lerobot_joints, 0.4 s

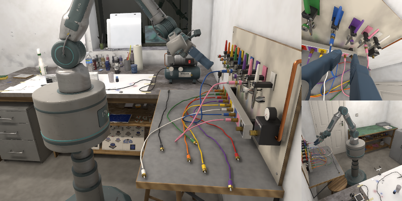R joints -5 21 121 66 -28 117, 656 -47 1140, 73 -36 -58, -25 -93 27, 28. Torso joints 266. Base. Camera 545 -966 1363, -14 91 -38, 99 13 -4
{"j1.pos": -5.5, "j2.pos": 20.9, "j3.pos": 121.1, "j4.pos": 65.8, "j5.pos": -28.0, "j6.pos": 117.4, "grip.pos": 31, "t1.pos": 265.6, "forward.pos": 0.0, "left.pos": 0.0, "turn_left.pos": 0.0}

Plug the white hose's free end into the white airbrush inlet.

{"j1.pos": 0.2, "j2.pos": 18.6, "j3.pos": 127.3, "j4.pos": 76.9, "j5.pos": -35.2, "j6.pos": 121.8, "grip.pos": 31, "t1.pos": 265.5, "forward.pos": -0.1, "left.pos": 0.0, "turn_left.pos": 0.0}
